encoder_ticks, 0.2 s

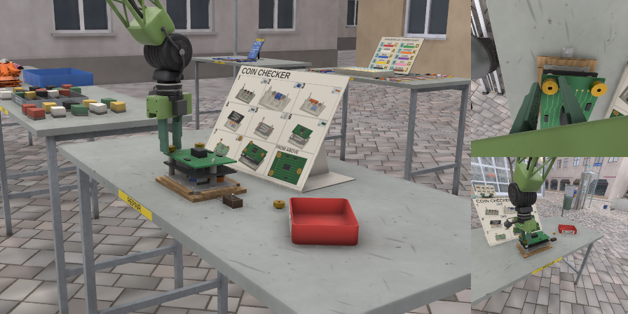R joints -11 38 103 0 39 83, 828 154 932, 0 0 -100, 95 33 0, 32. Torso joints 603. Base. Camera 264 -1069 1245, 51 83 -24, 85 -52 0
1918,2475,3225,2044,2491,2988,32,603,0,0,2048

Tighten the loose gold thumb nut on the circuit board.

1919,2476,3222,2050,2496,2749,33,603,0,0,2048
